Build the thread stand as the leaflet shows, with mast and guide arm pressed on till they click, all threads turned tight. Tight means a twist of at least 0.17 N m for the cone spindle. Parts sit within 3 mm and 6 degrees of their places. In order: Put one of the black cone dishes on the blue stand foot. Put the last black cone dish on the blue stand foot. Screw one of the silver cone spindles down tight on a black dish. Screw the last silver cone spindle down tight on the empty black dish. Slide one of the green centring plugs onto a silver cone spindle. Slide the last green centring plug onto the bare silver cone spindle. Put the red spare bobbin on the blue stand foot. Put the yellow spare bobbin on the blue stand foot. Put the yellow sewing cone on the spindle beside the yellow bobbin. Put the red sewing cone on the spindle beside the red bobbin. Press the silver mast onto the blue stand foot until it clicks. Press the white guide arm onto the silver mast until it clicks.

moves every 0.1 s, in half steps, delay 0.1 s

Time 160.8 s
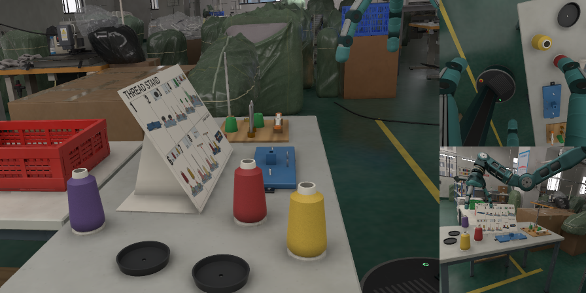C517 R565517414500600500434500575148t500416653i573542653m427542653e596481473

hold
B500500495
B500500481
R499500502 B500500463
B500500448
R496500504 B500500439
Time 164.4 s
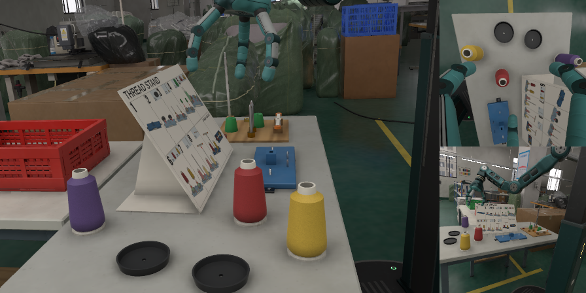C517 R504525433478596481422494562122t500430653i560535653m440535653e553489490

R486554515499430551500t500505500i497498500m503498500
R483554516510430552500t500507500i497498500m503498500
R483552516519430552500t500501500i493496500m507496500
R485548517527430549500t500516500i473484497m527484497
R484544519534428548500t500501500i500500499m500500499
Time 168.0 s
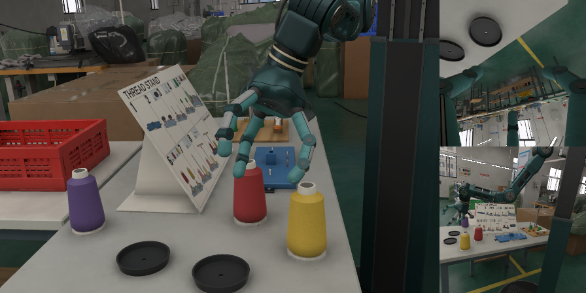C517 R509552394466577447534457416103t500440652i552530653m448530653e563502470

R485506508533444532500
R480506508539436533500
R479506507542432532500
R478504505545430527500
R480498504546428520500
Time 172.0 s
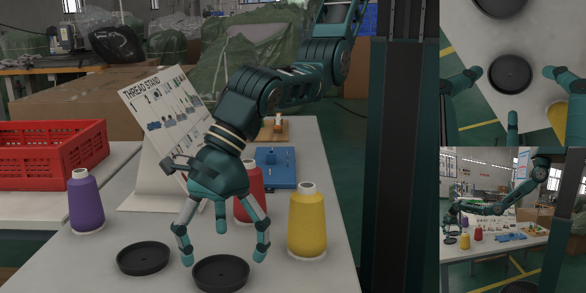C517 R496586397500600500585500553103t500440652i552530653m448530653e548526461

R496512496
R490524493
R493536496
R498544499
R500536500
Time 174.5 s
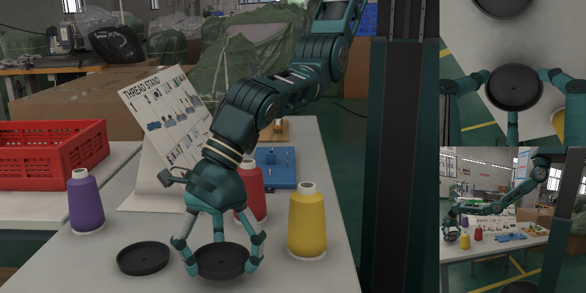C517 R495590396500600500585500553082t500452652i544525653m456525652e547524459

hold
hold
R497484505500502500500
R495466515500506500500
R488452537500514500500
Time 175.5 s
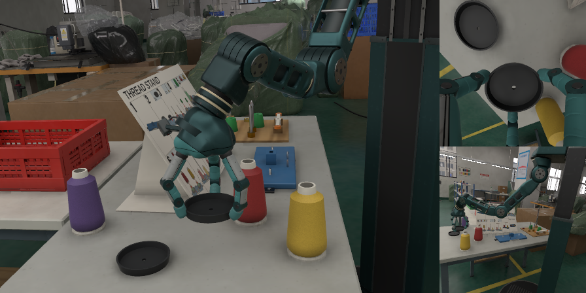C517 R491573413500600499594500534082t500452652i544525653m456525652e548532469

R493468599503536499500
R497472601503536499500
R500476603503536499500
R506480601502536501500i490493499m510493499
R510486601502536501500i490493499m510493499
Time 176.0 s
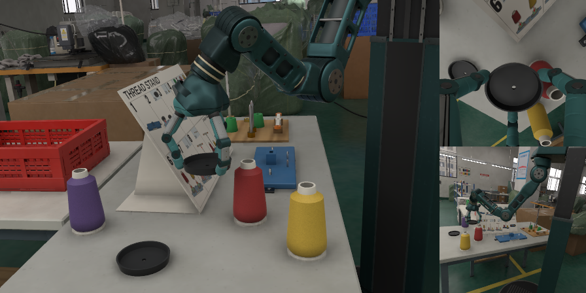C517 R489565441500600500600500501082t500452652i544525653m456525652e550538480

R512488602501536498500i490493499m510493499
R516492602501536498500i490493499m510493499
R521496602503536499500i490493498
R525500602503536499500i490493498
R528502601503536499500i490493499m510493499
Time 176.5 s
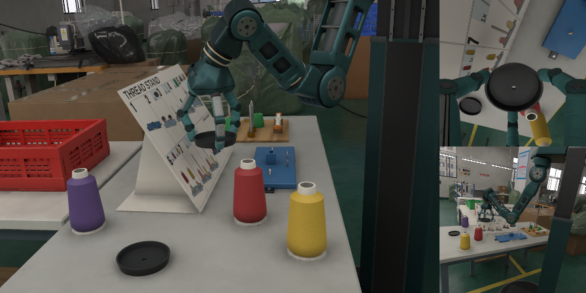C517 R494562468500600499594500467082t500452652i544525652m456525652e555544492

R533506599503536499500i490493499m510493499
R536510598503536499500i490493499m510493499
R540514596503534499500i490492499m510493499
R542516595501534498500i490492499m510493499
R546520592500534500500i490492499m510493499
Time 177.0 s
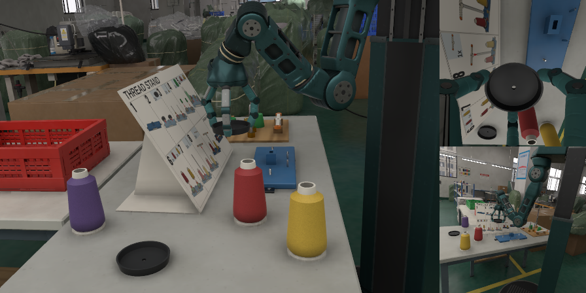C517 R503564496500600500578500438082t500452652i544525652m456525652e564548503

R549524589502532501500i490492499m510493499
R553530587503530499500i490492499m510493499
R556534581503530499500i490492499m510493499
R556540577503528499500i490492499m510493499
R556544572503526499500i490492499m510493499
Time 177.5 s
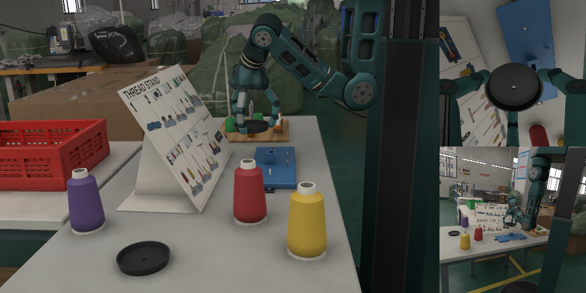C517 R517571520500600500555500417082t500452652i544525652m456525652e581550510

R555552565502524501500i490492499m510493499
R549556554500520500500i491492499m510493499
R534550535501514498500i491492499m509493499
R518540518i491492499m509493499
R505522507502502501500i491492499m509493499
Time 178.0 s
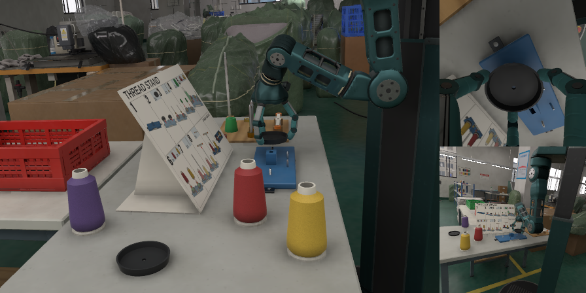C517 R530585536501600499537499407082t500452652i544525652m456525652e597549507

R502506501i491492499m509492499
Ri491492499m509492499
Ri491492499m509492499
R498500499i491492499m509492499
R496504500i491492499m509492499
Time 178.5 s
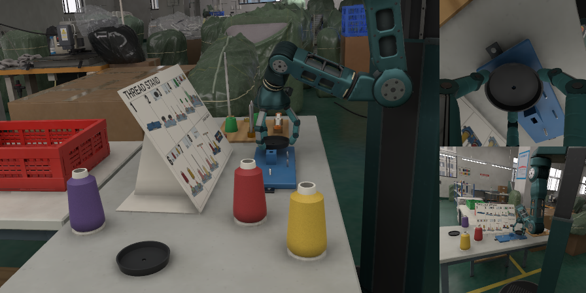C517 R531587537500600500537500407082t500452652i544525652m456525652e599549506

R496508500503500499500i491492499m509492499
R496510500i491492499m509492499
R498512499500500500500i491492499m509492499
Ri491492499m509492499
Ri491491499m509492499
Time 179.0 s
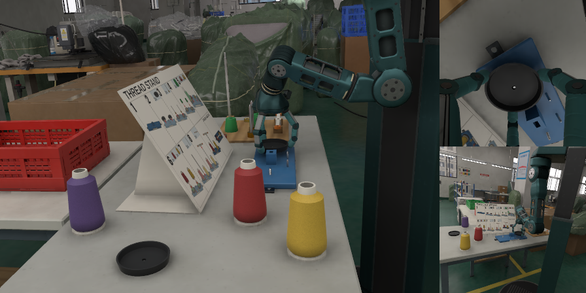C517 R531590537501600501537501407082t500452652i544525652m456525652e599549506

Ri491491499m509492499
Ri491491499m509492499
Ri491491499m509492499
R500506500i491491499m509492499
R500512500i491491499m509492499
R500514500i491491499m509492499
R500512500t500505499i493493499m507494499
Rt500502500i498498500m502498500
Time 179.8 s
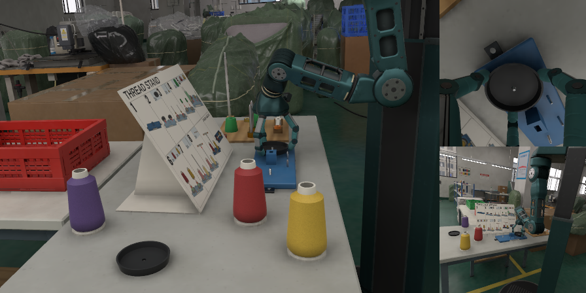C517 R531592537501600501537500407082t500452652i544525652m456525652e600548506

Rt500499500i501500500m499500500
Rt500499500i501501500m499501500
R500500500t500498500i501501500m498501500
Rt500498500i502501500m498501500
Rt500493500i505503500m495503500
Rt500492500i506503500m492504500
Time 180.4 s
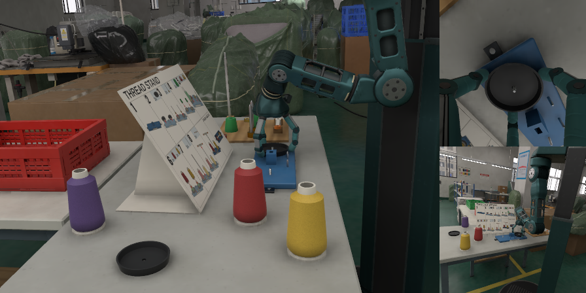C517 R531593537501600501537500407087t500450652i546527653m455526652e600548506

Ri503502500m492505500
hold
Rm499501500
Rm501499500
Rm502499500
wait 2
R500484500
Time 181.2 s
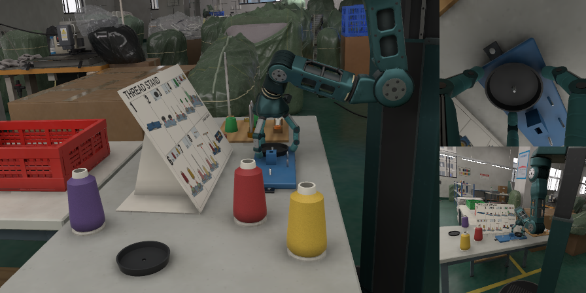C517 R531593537501600501537501407101t500442652i551529653m448530652e600548506

R498466499t500498500i502501500m499501500
R487454485504496506500m500500501
R477450466506490514500m500500501
R465450445505486521500m501500500
R456452427505482527500
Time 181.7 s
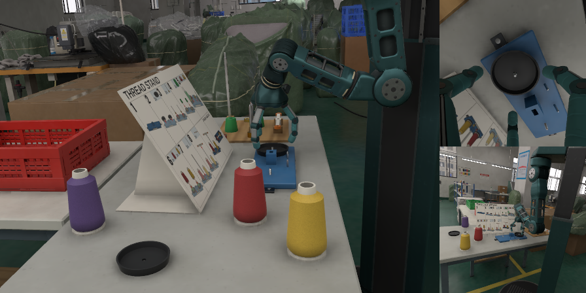C517 R528583533495600503540505408104t500440652i552530653m447530653e599549508

R451458418502480528500
R451464413498478526500
R451468411495476524500
R453470410494476521500
R454474408494476517500
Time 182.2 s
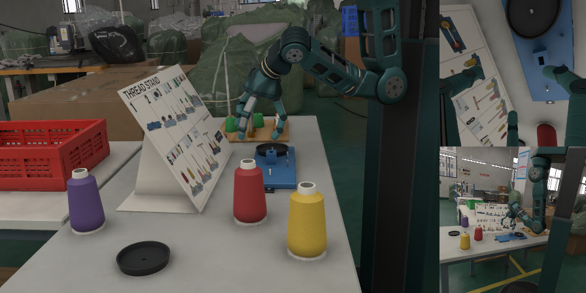C517 R514572511471596501554517418103t500440652i552530653m448530653e597549515

R455478406494476513500
R456480404494474508500
R458484405495474506500
R459486404496474504500
R459490402496474503500
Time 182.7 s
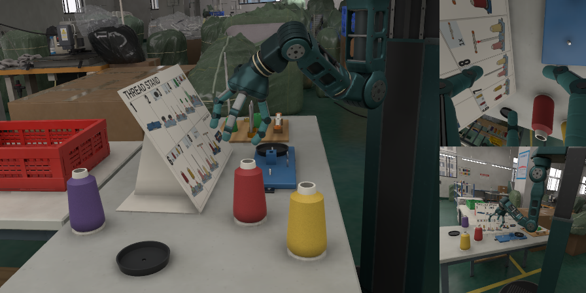C517 R502566484461592489569521431103t500440652i552530653m448530653e584550510

R460494400500474500500
R462498401501474498500
R462502401504474497500
R462506401505474494500
R463512399510474489500
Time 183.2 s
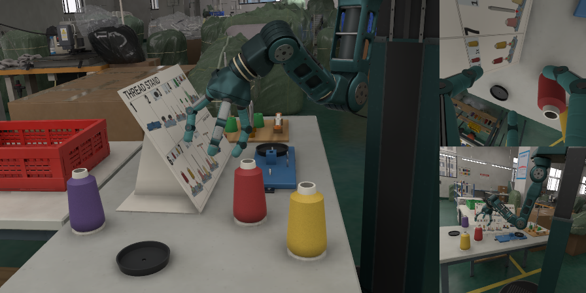C517 R491565457466592481584521450103t500440652i552530653m448530653e568548497

R465520400513474487500
R467526408515476483500
R471530419517478479500
R474536431518482478500
R479540443517484479500
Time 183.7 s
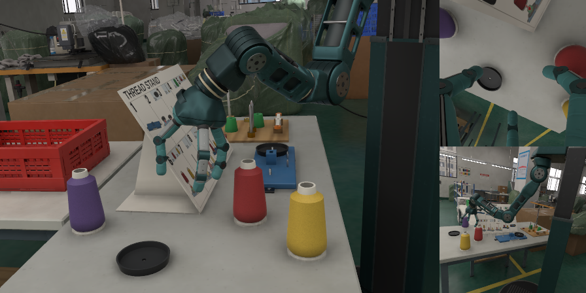C517 R482571431484598488596512474103t500440652i552530653m448530653e552538478

R484546456515488483500
R488548470511490487500
R493544483506494492500
R497536492504498497500
R499522497501500498500
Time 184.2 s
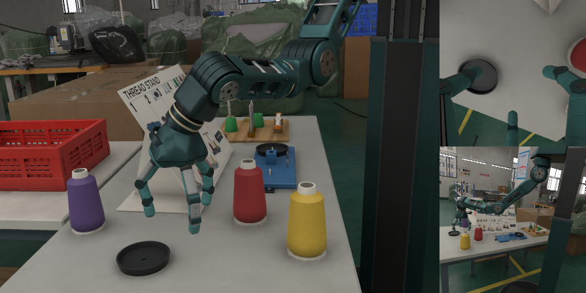C517 R479583420500600500599500485103t500440652i552530653m448530653e541526466

hold
hold
hold
B505500500
B517500500
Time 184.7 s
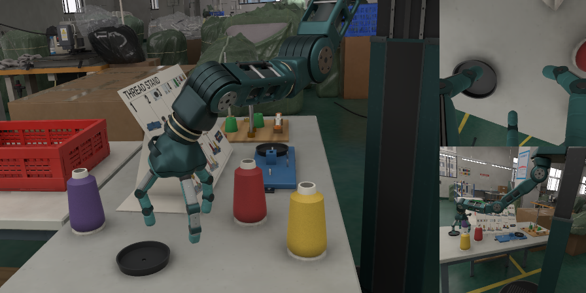C517 R479586420501600500599499485103t500440652i552530653m448530653e541525465

B532500500
B541500500
B541500500
B532500500
B515500500
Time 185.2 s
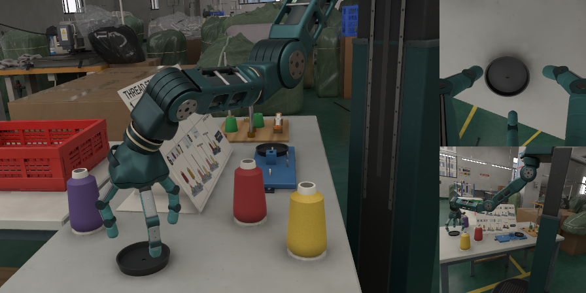C517 R462587410501600500599499485103t500440652i552530653m448530653e526525457

hold
hold
R513504506 B501500500
R511522505
R504538502500500500500
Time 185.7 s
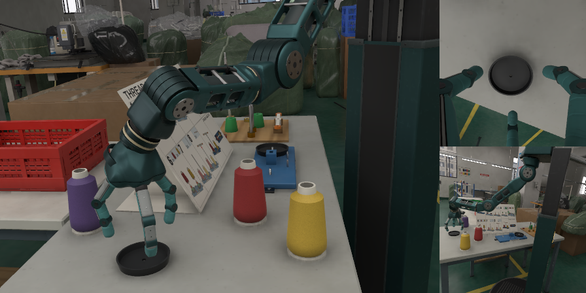C517 R463587411500600500599500485103t500440652i552530653m448530653e523525456

R502542501
R505532503
R504520502
R500512500
hold
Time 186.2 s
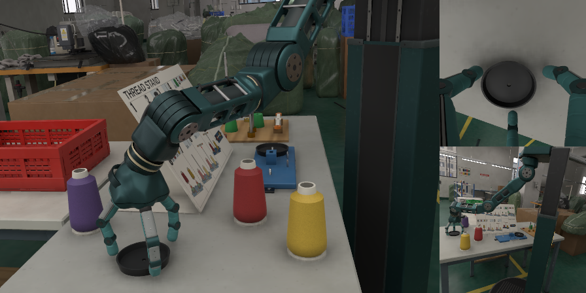C517 R463595411500600500599500485103t500440652i552530653m448530653e524526456

hold
Rt500503500i498499500m502499500
R502500501t500508500i493496500m507496500
Rt500512500i490494500m510494500
Ri490494500m510494500
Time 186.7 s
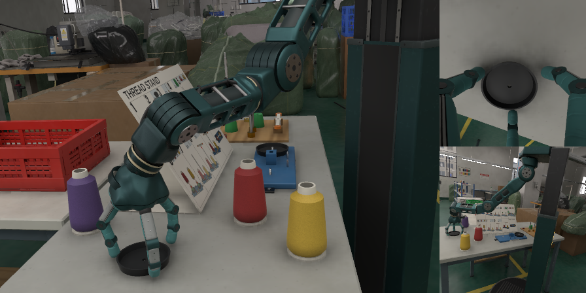C517 R463596411500600500599500485094t500445652i548528653m452528653e524526456

Rt500494500i496498500m499500500
Rt500501500m502499500
Rt500506500i493496499m507496499
Rt500512499i489494498m513493498
Ri488493498m513493498
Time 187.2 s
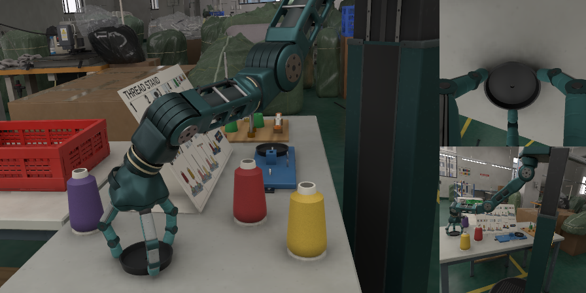C517 R463596411500600500599500485085t500449652i543525652m456526652e524526456

hold
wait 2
R500496500
R500484500
R500470500
R500464500
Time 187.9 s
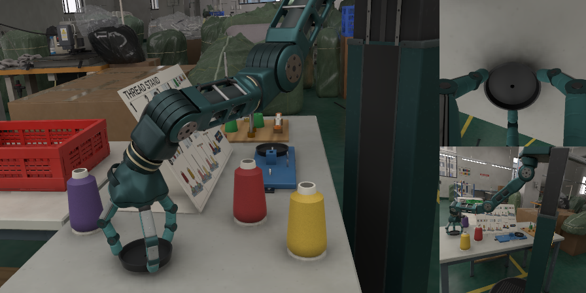C517 R463593411500600500599500485084t500449652i543525652m456525652e524527457

R500466500
R500478500
hold
hold
hold
hold
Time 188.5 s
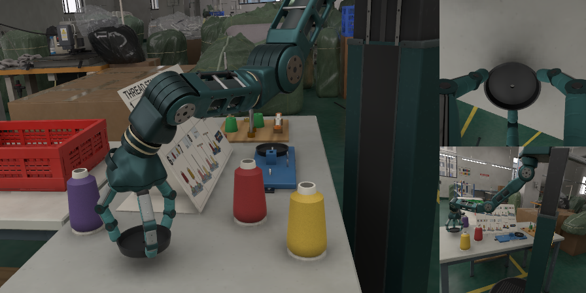C517 R463588411500600500599500485084t500449652i543525652m456525652e525527457

R500492500e500494500
R500480500e500482500
R500470500e500468500
R500460500e500460500
R500448500e500460500
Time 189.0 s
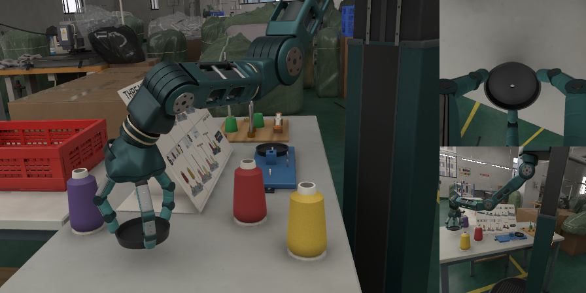C517 R463582411500600500599500485084t500449652i543525652m456525652e525524457

R500452500e502462501
R500460500e502462501
R501462503e500462500
R500460500e500460500
R500460500e500460500
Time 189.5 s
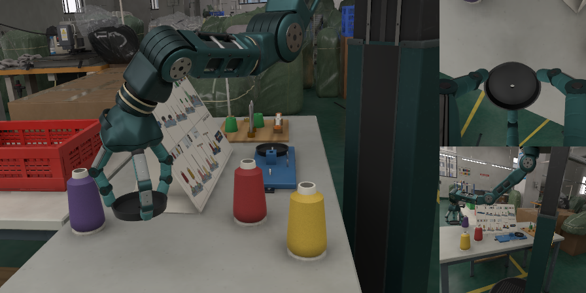C517 R463570411500600500599500485084t500449652i543525652m456525652e525513457

R500462500e500460500
R500462500i489494499m512494499e500460500
R500460500i489494499m512494499e500460500
R500460500i489495499m512494499e500460500
R500460500t500509499i489495499m512494499e500460500
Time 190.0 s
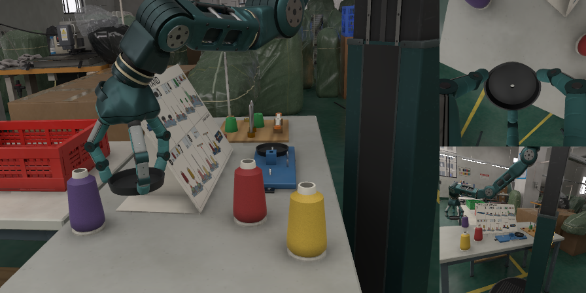C517 R463559411500600500599500485084t500449652i543525652m456525652e525502457

R500460500i489495499m512494499e500460500
R500462500i489495499m512495499e500460500
R500468500i489495499m513495499e500460500
R500480500i489495499m513495499e500468500
R500492500i489495499m513495499e500484500
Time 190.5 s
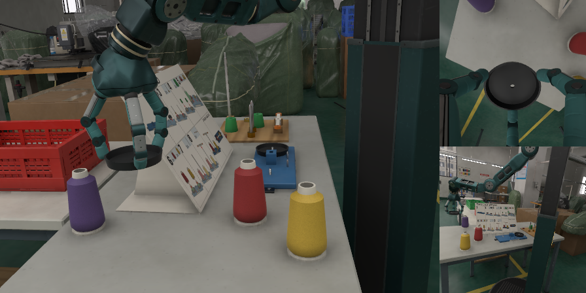C517 R463549411500600500599500485084t500449652i543525652m456525652e525491457

Ri488495499m513495499
Ri488495498m513495498
Ri488495498m513495498
Ri489495498m513495498
Ri489495499m513495499
Ri489495499m513495499
R501498503i489495499m513495499
Ri488495499m513495499
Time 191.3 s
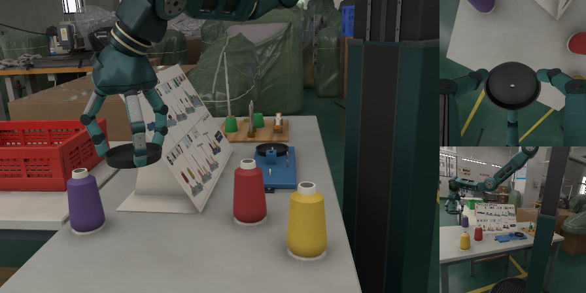C517 R463549411500600500599500485084t500449652i543525652m456525653e525489457

Ri488495498m513495498
Ri488495498m513495498
Ri488495498m513495498
Ri489495499m513495499 B499500500
Ri489495499m513495499 B490500500
Ri489495499m513495499 B476500500
Ri488495499m513495498 B461500500
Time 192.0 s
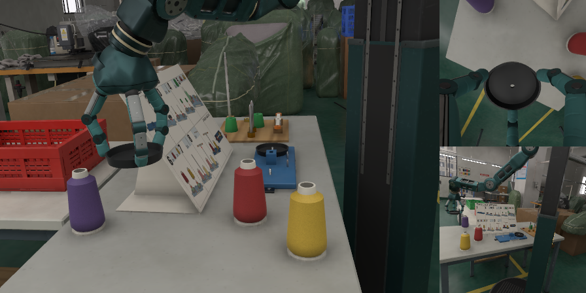C517 R463549412501600500599499485084t500449652i543525652m456525653e526489458

Ri488495499m513495498 B451500500
Ri488495498m513495498 B445500500
Ri488495498m513496498 B444500500
Ri488495498m513496498 B449500500
Ri489495499m513496499 B459500500
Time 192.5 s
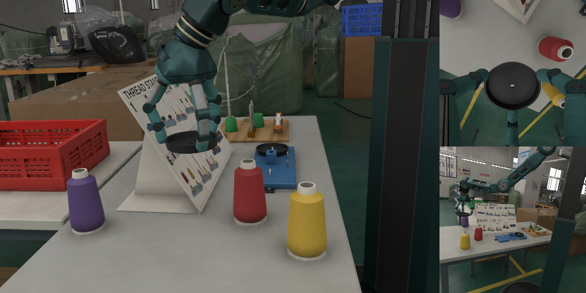C517 R488548425500600500599500485084t500449652i543525652m456525653e549489470

Ri489495499m513496499 B473500500
Ri488495499m513496499 B488500500
Ri488495498m513496498
Ri488495498m513496498
Ri488495498m513496498
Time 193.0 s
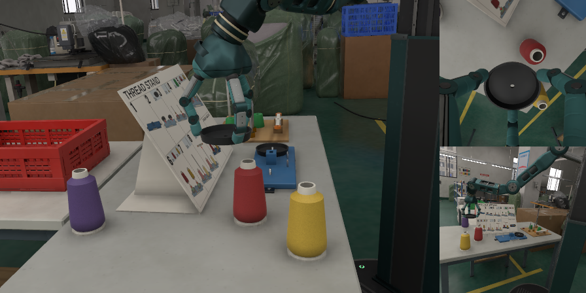C517 R499548431500600500599500485084t500449652i543525653m456525653e561489477

Ri488495499m513496499
Ri488495499m513496499
Ri488495499m513496499
Ri488495499m513496499
R496502498i488495498m513496498
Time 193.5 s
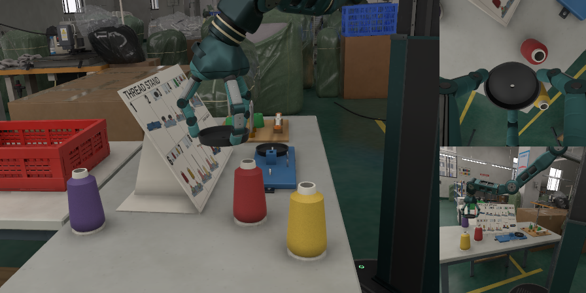C517 R499549431500600500599500485084t500449652i543525653m456525652e560489476

Ri488495498m513496498
R501500503i488495498m513496498
R508500515500504500500i488495499m513496499
R514504529500510500500i488495499m513496499
R520512550500518500500i488495499m513496499
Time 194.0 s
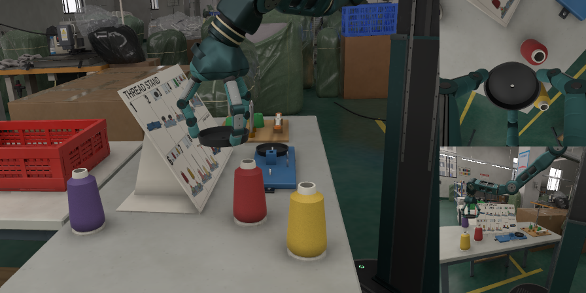C517 R499549432500600500599500484084t500449652i543525653m456525652e561490477

R528520570500524500500i488495498m513496498
R533526581500528500500i488495498m513496498
R535528587500530500500i488495498m513496498
R535530587500530500500i488495498m513496499
R536534585500530500500i488495498m513496499
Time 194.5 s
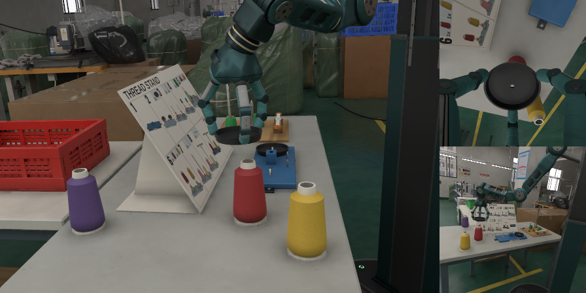C517 R506555450500600499593500462084t500449652i543525653m456525652e570501490

R535538582502532501500i488495499m513496499
R535542582503532499500i488496499m514496499
R535544582501532498500i488496499m514496499
R534548579500534500500i488495498m513496498
R533552577500532500500i488495498m513496498
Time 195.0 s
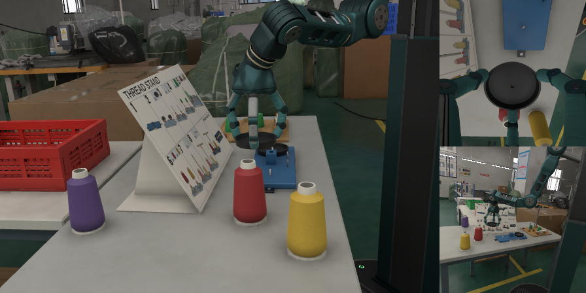C517 R516565473500600499577500436084t500449652i543525653m456525652e581508504

R533554572500530500500i488495498m513496498
R531560564502528501500i488495499m513496499
R524562554502526501500i488495499m513496499
R517552538501518498500i488495499m513496499
R508538520500508500500t500508499i488495498m514496498
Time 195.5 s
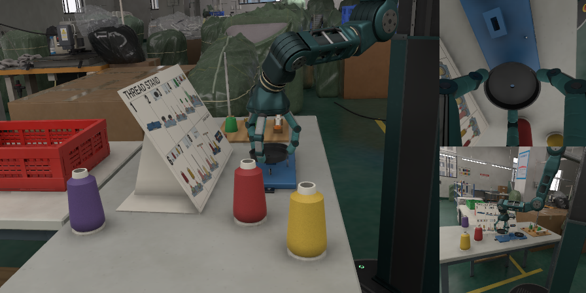C517 R525581492499600499556500417084t500449652i543525653m456525652e590511513

R504520506i488495498m514496498
R502506501i488495498m514496499
Ri488495498m513496499
Ri488495498m513496499
Ri488496498m514496498
R496504498501500498500i488496498m514496498
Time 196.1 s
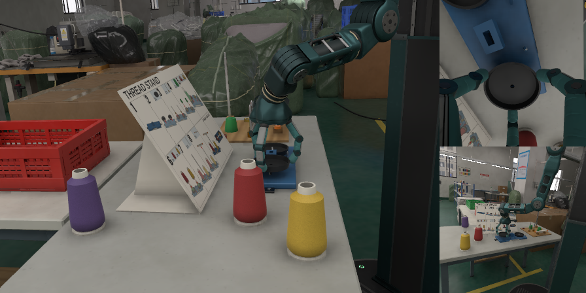C517 R526586495499600499553500415084t500449652i543525652m456525652e590511513

R493508496i488496499m514496499
R496510496503500499500i488495499m513496499
R499510497i488495499m513496499
R500508500500500500500i487495498m514496498
Ri487495498m514496498
